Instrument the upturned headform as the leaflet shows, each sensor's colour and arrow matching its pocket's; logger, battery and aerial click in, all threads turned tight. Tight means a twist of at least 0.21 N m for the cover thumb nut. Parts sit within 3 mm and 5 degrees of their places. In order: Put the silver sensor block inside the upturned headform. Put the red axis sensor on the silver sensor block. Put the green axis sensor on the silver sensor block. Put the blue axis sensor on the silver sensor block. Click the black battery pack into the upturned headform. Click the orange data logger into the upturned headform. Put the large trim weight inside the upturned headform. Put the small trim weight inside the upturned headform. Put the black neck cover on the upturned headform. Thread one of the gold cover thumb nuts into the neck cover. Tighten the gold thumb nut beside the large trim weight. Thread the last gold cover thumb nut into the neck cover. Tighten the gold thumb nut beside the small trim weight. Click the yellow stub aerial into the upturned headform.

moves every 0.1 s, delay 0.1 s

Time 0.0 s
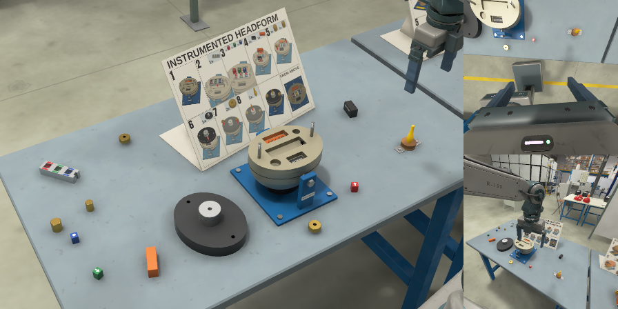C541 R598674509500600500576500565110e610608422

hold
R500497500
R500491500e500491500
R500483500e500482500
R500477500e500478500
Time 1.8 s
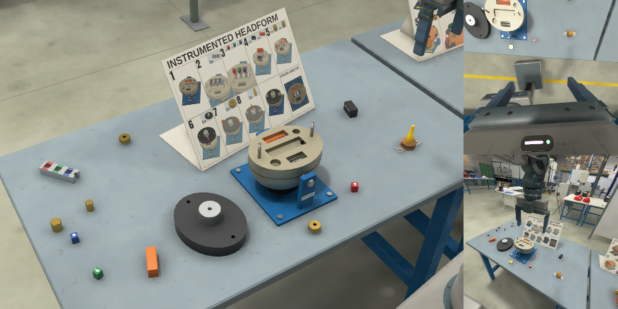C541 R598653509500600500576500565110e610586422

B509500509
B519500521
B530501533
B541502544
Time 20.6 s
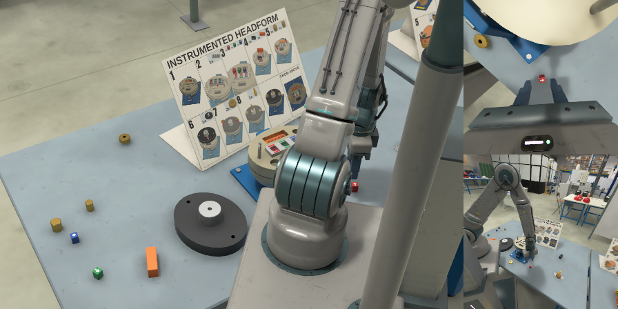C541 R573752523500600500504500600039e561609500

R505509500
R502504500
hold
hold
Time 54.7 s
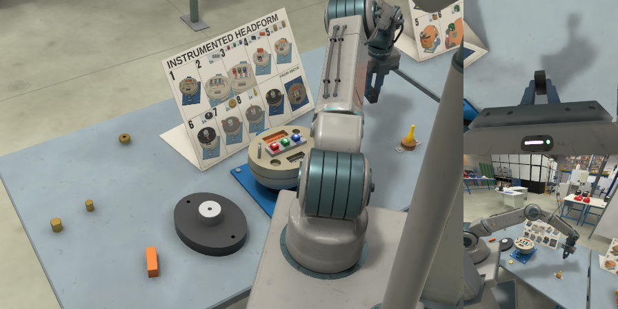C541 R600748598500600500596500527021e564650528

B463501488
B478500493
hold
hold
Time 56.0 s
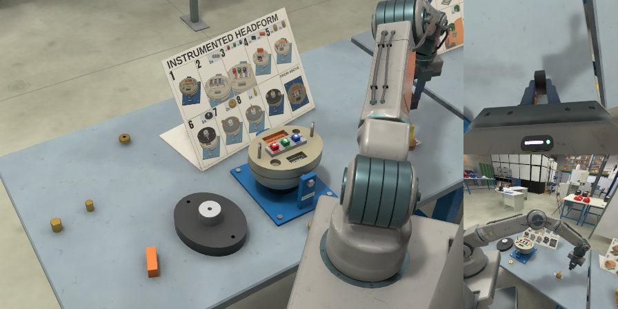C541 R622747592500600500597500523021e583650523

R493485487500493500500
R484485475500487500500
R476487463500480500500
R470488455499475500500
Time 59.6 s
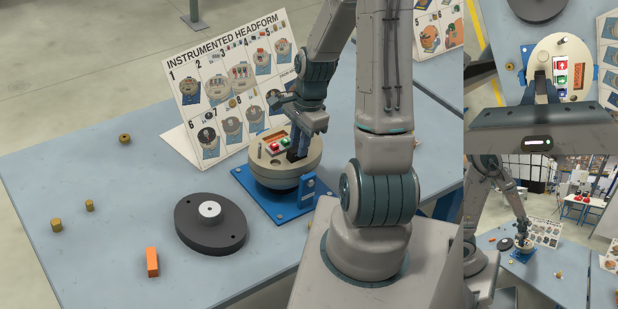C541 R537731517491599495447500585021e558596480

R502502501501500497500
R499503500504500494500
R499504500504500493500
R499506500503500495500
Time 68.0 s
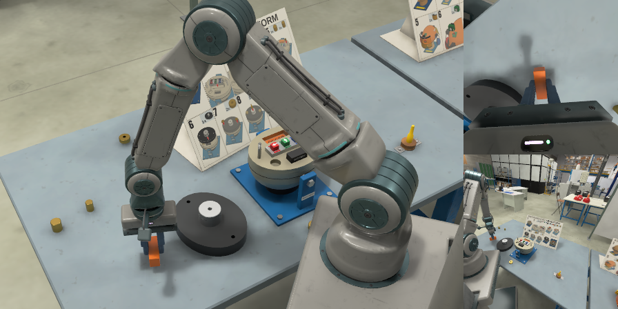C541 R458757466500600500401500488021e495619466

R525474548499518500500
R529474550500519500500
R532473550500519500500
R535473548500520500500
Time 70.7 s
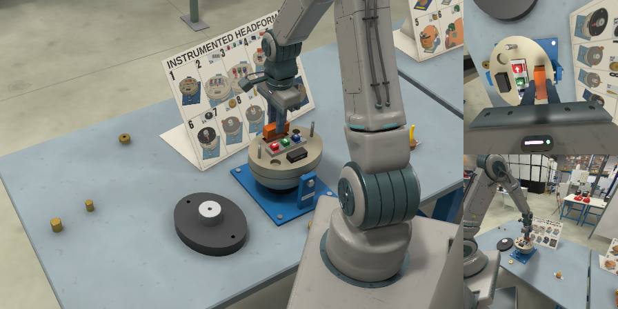C541 R525729536499600500447500585021e548600486

R500505500497500505500
R500505500
R500504500
hold
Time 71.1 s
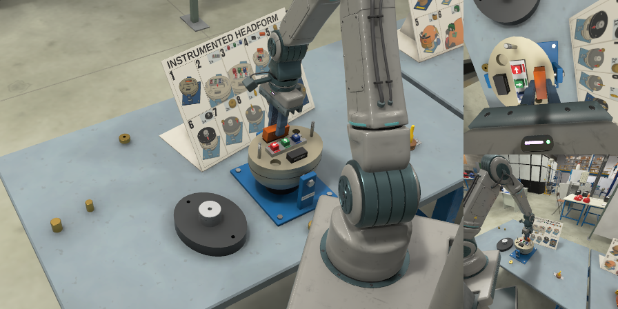C541 R525731536494600496447500585021e552602490

R501501501501500498500
R500502500502500496500
R500504499503500495500
R499505499502500497500
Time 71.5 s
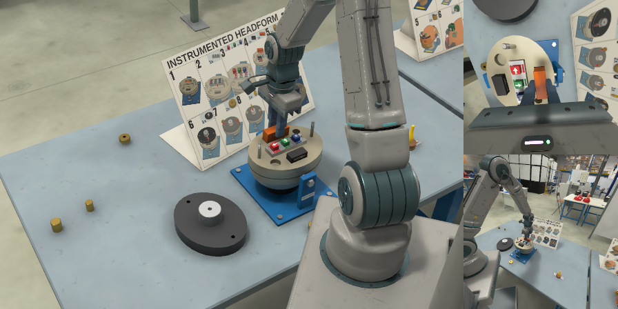C541 R525732536498600498447500585021e550602489

R499505500501500498500
R500505500
R500503500
hold
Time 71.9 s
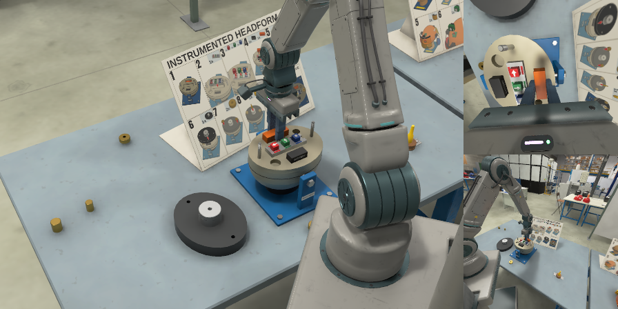C541 R525734536500600500447500585021e547603490

hold
R500503500
R500504500
R500507500
R500510500
R500511500
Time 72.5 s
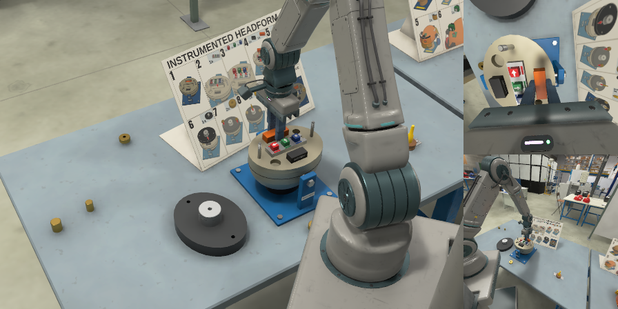C541 R525734536500600500447500585021e546603490

R500511500
hold
R500512500
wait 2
R500510500
R500508500
R500505500
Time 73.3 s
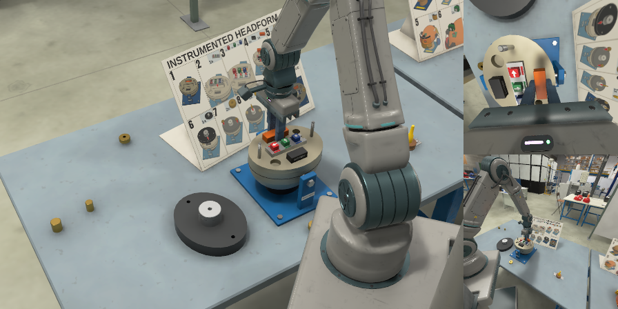C541 R525734536500600500447500585021e546603490

R500501500
R500499500
R500498500
hold
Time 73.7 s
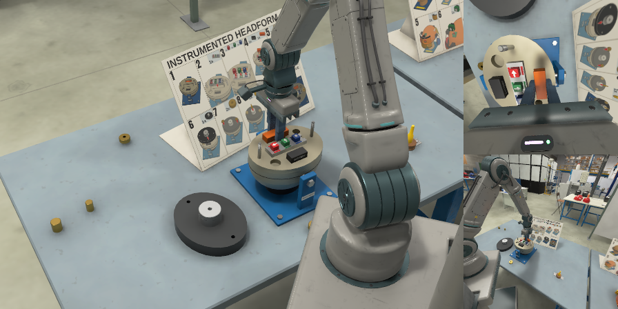C541 R525734536500600500447500585021e547603489

R500497500
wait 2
R500498500500500500510
R500498500500500500507
hold
R500500500
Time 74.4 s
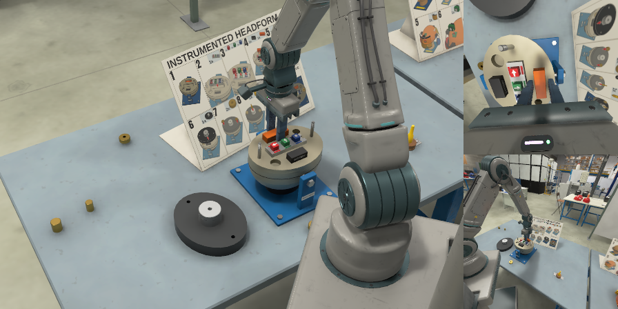C541 R525733536500600501447500585028e547603489

hold
hold
R500497500
R499493499
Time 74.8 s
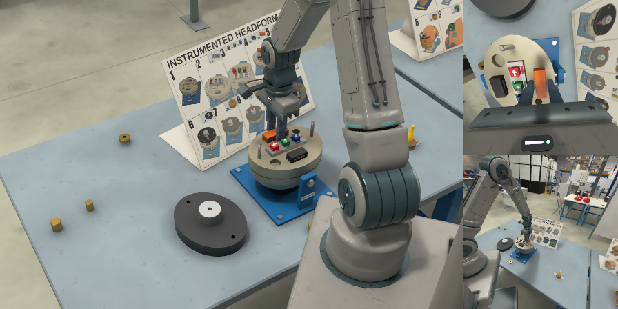C541 R525733536500600500447500585028e547603489

R495486497
R487480495
R472477490
R458480485500500500520
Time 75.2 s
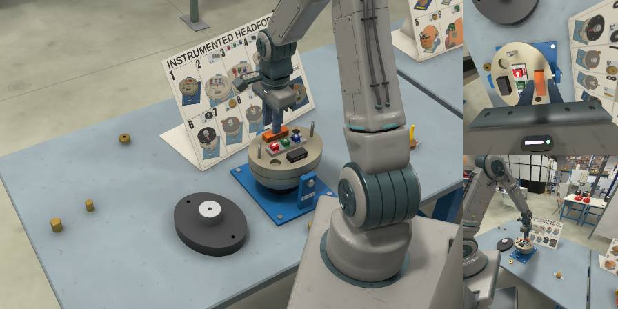C541 R521726534500600500447500585028e547600485

R447490481
R443501479
R441511479
R441516479e462514501
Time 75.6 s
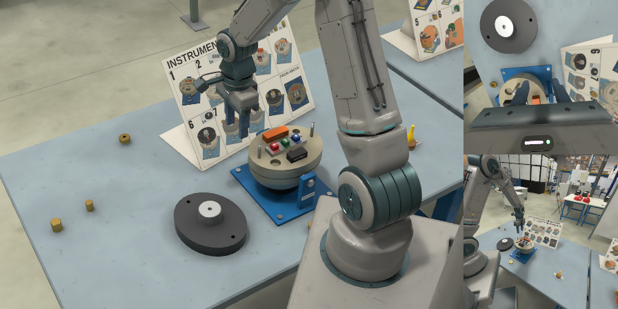C541 R498723526500600500447500585048e538599480

R441519478
R441519478
R441519478
R441519479
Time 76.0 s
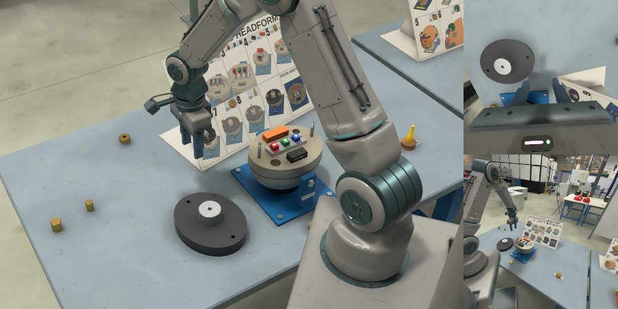C541 R473731516501600500447500585048e521606480

R441519479
R442518478
R442518478
R441519478
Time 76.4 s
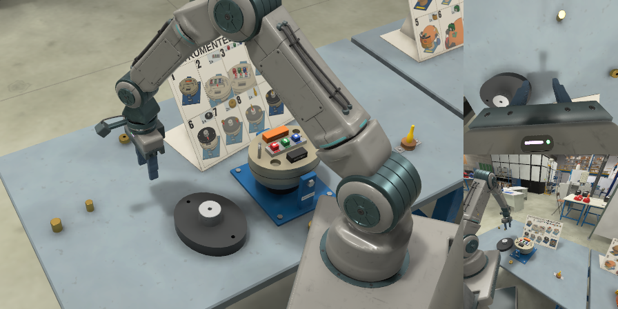C541 R448739507501600500447500585048e505617478

R441519479
R441519479
R442518479
R444518479
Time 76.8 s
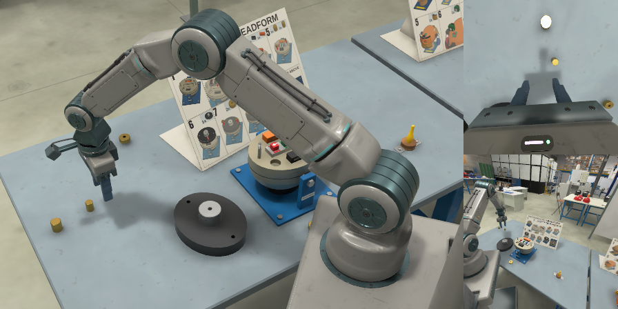C541 R422748498501600500448501585048e489632474

R449516481
R457514484
R469510489
R481507493
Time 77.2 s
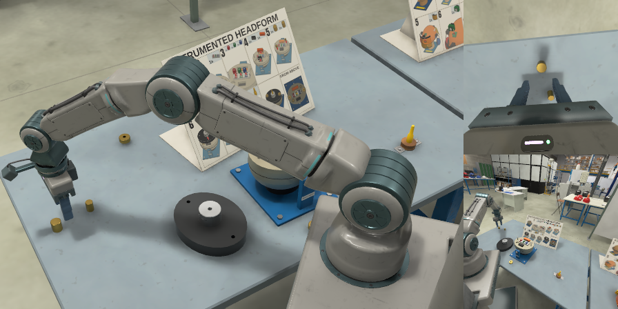C541 R402754490501600500448501585048e477652469

R490503497
R496502499
hold
hold
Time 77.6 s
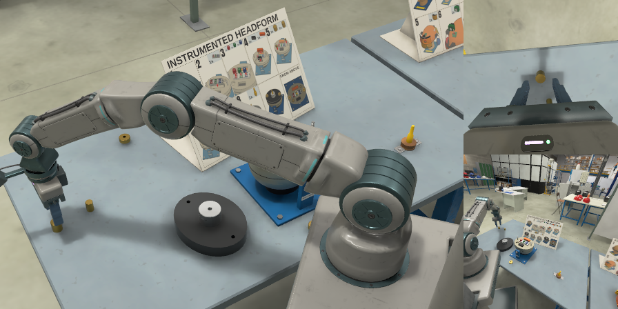C541 R398756488500600500448501585048e474659467

hold
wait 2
R500503500
R499507499
R499513499
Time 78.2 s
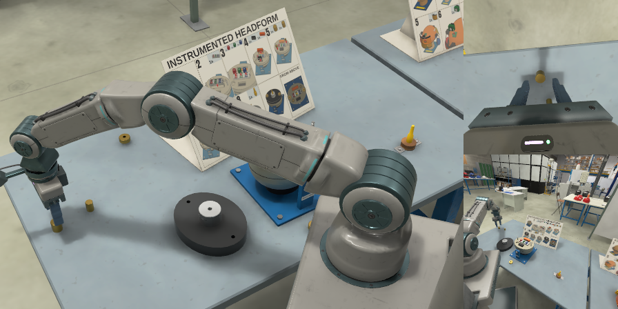C541 R398757489500600500448500585048e474660467

R499516499
R500514499
R500509500
R500504500
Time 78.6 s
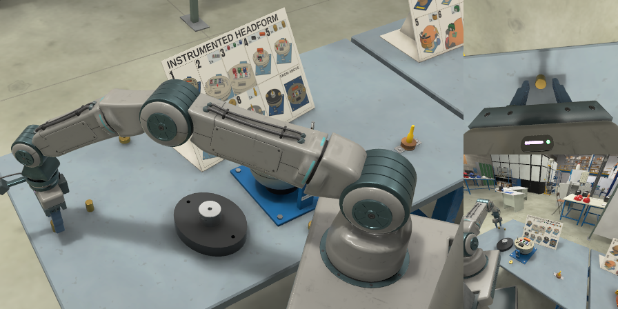C541 R398762488500600500448500585048e473664467

hold
hold
hold
R500500500500500500460
R500500500500500500460
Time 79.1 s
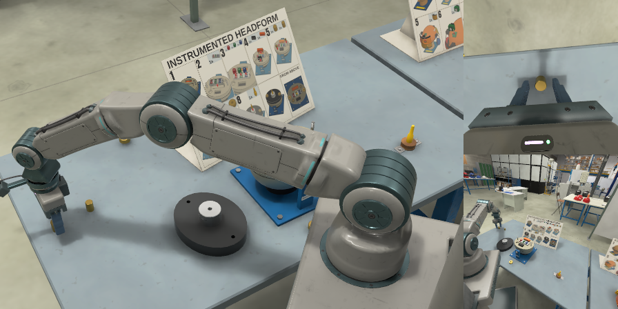C541 R398763488500600500448500585048e473665467

R500500500500500500470
hold
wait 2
R501497500
R501493500
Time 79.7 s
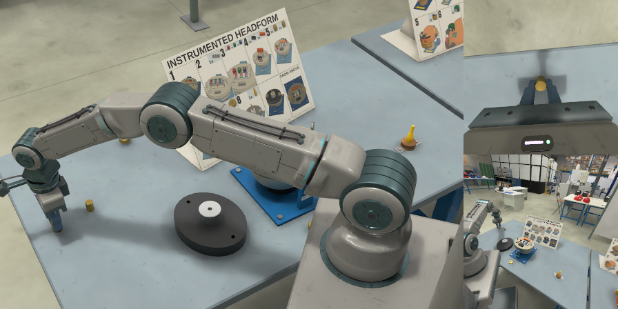C541 R398763488500600500448500585023e473665467

R505486501500499500500
R512480503500498500500
R526476506500496500500
R541477508500495500500
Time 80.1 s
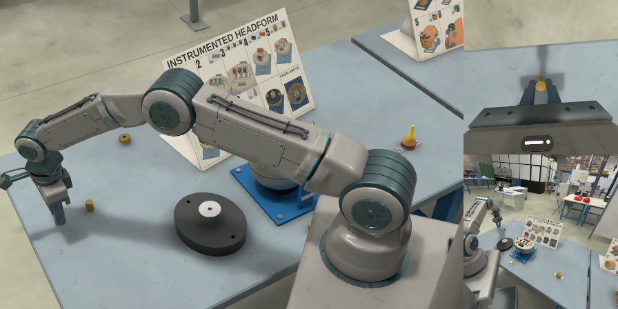C541 R401757489500600500446500584023e475658468

R551477509500493500500
R556477510500492500500
R558478511500492499500
R558479511500492499500
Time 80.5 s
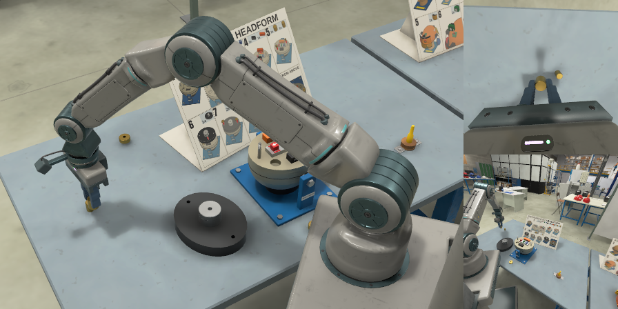C541 R423747493499600500437499578023e486634472

R557479511499492499500
R557478511499492499500
R558478511500493499500
R558478511500493499500
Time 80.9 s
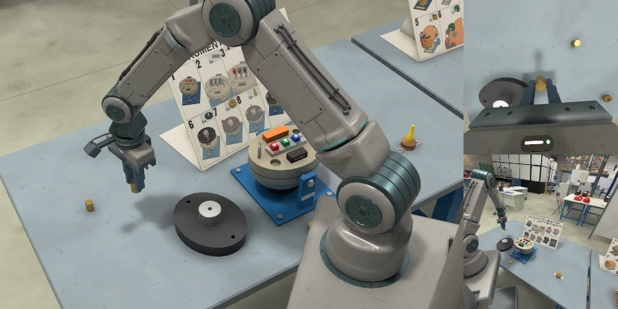C541 R448738498500600500428500570023e502617475

R557478511499492500500
R557478511499492500500
R557479511500492499500
R557478510500492499500
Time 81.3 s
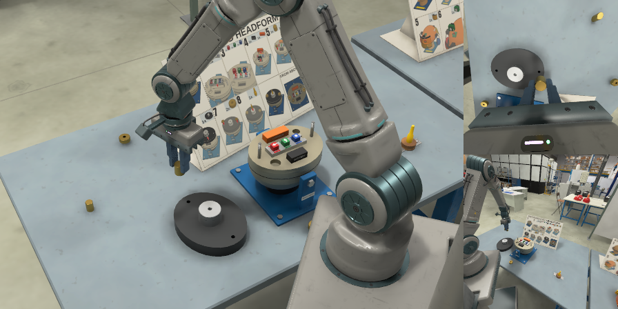C541 R473729502499600500421499561023e521604476

R556478510500492499500
R557478511499492500500
R557480511499492500500
R557482511500492499500
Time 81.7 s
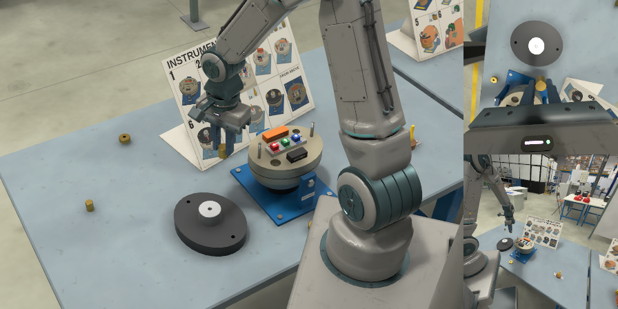C541 R497720507499600500414499551023e539594471

R554493510500493499500
R549505509500493500500
R537519507500495500500
R524526505500497499500
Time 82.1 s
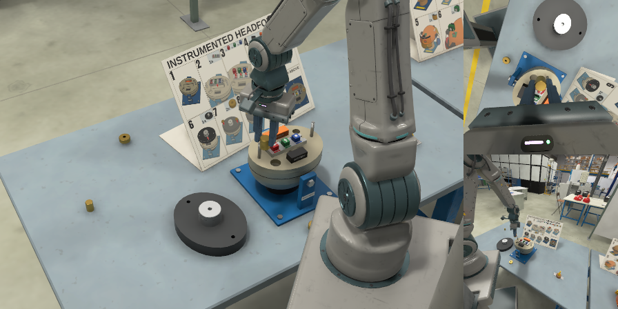C541 R519719511499600500409499541023e551590466

R512525503500498499500
R504518501
R501510500
R500504500
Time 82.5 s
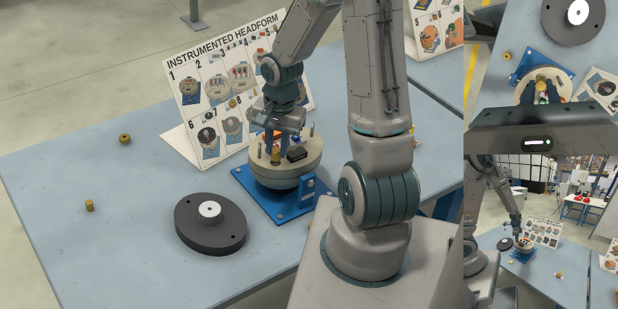C541 R524728512500600500408500539023e550594474

hold
hold
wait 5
R500502500
R500504500
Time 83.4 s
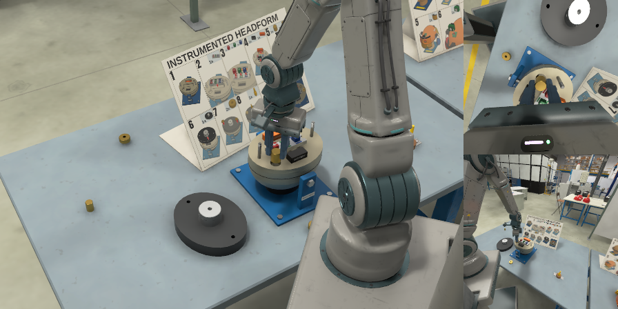C541 R524729512500600500408500539023e550594475

R500506499
R500507499
R500508500
R500508500
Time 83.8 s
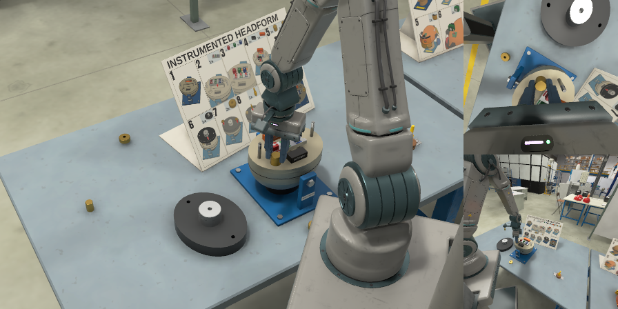C541 R524732512500600500408500539023e549595477

R500506500
R500503500
hold
hold
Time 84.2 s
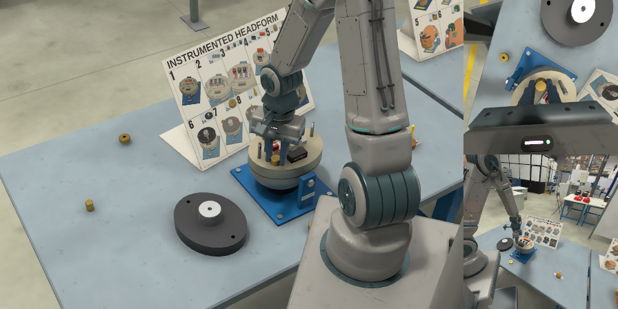C541 R524734512500600500408500539023e548596479

R500502500500500500510
R500502500500500500506
hold
hold
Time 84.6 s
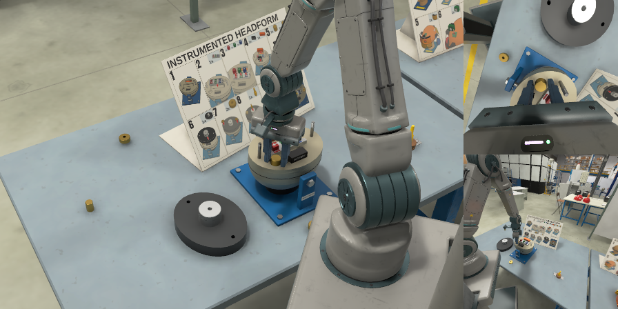C541 R524734512500600500408500539029e548597480

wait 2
R500497500
R500492500
R500481500
R499469500
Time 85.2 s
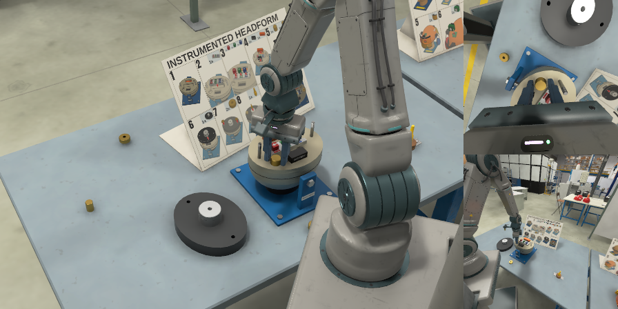C541 R524733512500600500408500539029e548596478

R497457497
R493452493500500500513
R482462484
R469477475
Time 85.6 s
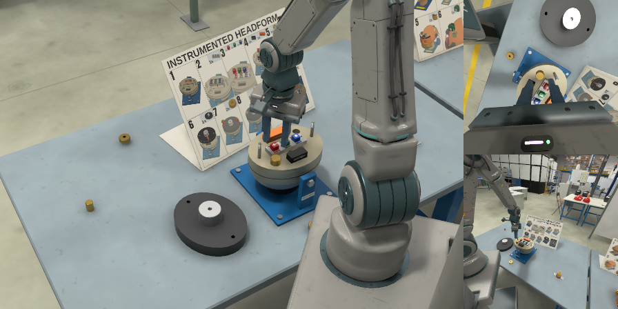C541 R523716511500600501408500539042e553589463

R457495469
R450509466
R447518468
R446520473
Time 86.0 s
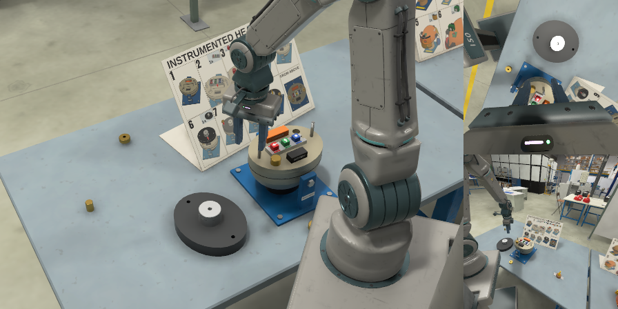C541 R506712498500600500408500539042e549588458

R444521477
R442521481
R440521487
R440521493
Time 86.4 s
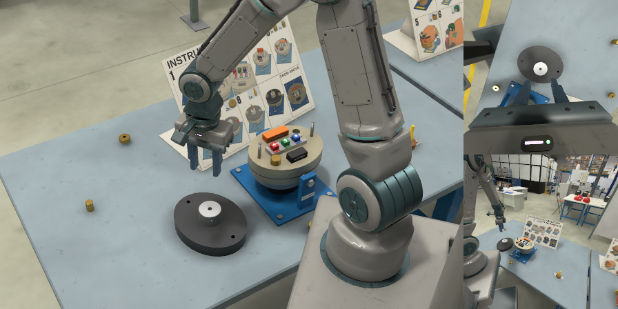C541 R482721488501600500408501539042e534594466

R440521499
R440521504
R440521510e457535510
R441521516
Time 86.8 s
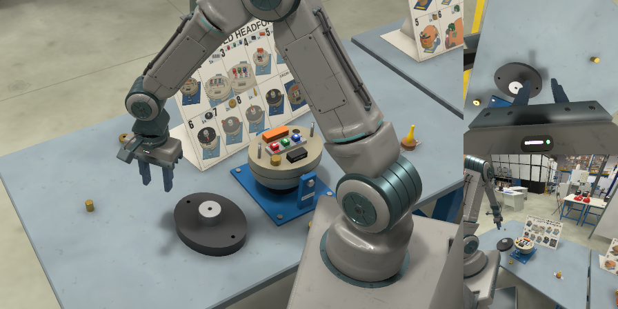C541 R456730486501600500408501539042e514607473

R442520521
R444520525
R447522528
R452523528501500501500
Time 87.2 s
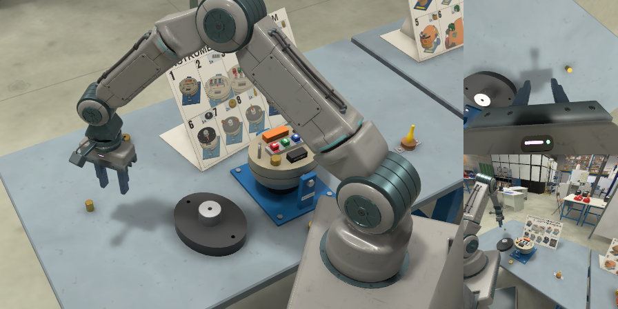C541 R431739494501600499408501540042e497625479

R465526523
R479528516
R490525509
R497519504
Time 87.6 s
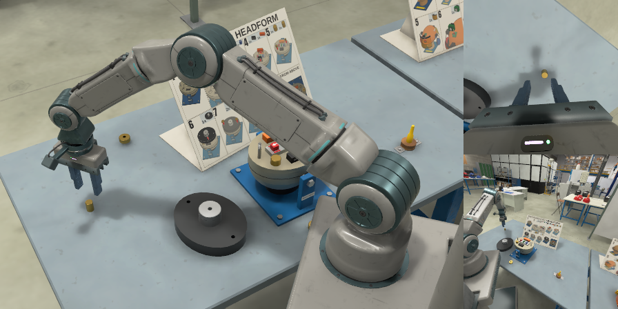C541 R415752503501600500408501540042e486647483

R500511502
R501504501
hold
hold
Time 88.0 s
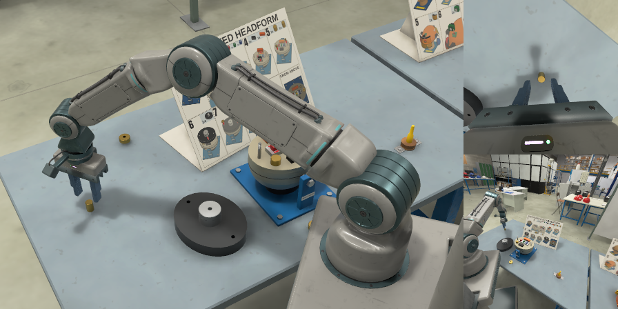C541 R414756504500600500408500540042e485649483

R500500501
hold
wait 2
R499503500500505500500
R499508500500510500500
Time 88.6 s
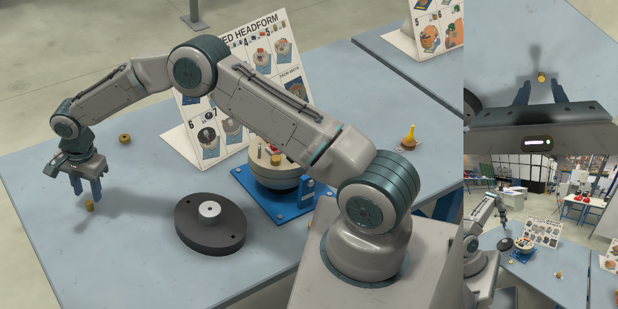C541 R414756504500600500408500540042e485649483

R498514500500511500500
R498516500500510500500
R499513500500507500500
R500509500
